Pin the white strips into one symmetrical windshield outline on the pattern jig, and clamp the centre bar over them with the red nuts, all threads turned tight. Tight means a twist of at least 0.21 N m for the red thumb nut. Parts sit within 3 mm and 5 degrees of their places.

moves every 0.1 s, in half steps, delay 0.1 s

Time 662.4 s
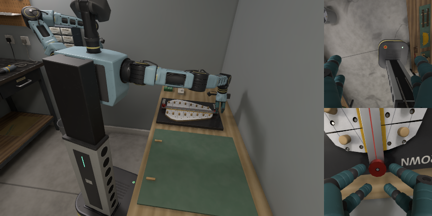C532 R606653498508600499510500600035t518474631i519525631m481521630r481479630e547581446 L396594552500600500593500463112t519566631i519434631m481434631r481566631e326531522

R492494518500356500500m500503501r500497501
R486496516500352500500m500502501
R483496514500352500500
R480496511502352501500
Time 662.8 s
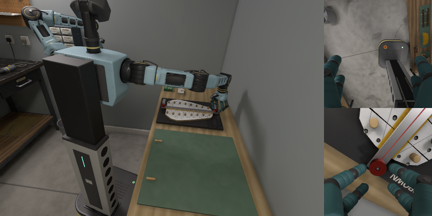C532 R605652500506600505441500581035t518474631i519525631m481524631r481476631e547581446 L396594552500600500593500463112t519566631i519434631m481434631r481566631e326531522

R480498506501352498500
R477498503501352498500
R477498498501352498500
R476498494500352500500
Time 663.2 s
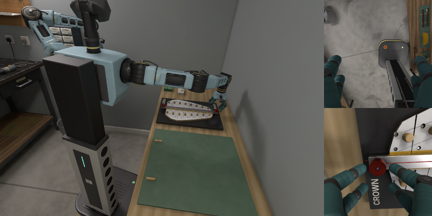C532 R601652502500600508400500496035t518474631i519525631m481525631r481475631e547581445 L396594552500600500593500463112t519566631i519434631m481434631r481566631e326531522

R479498488500352500500
R482498486500352500500
R484498482500352500500e503496508
R489498480500352500500
